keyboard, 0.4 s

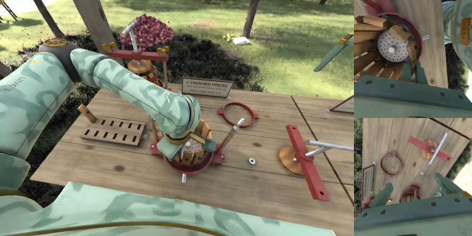R 441 196 270, 0 100 0, 43 0 -90, 110. L 1 400 151, 0 100 0, -62 0 -78, 11. Base. Head 9 54. Camera 1369, 0 81 59, 100 0 0

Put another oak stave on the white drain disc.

L> a1 z15
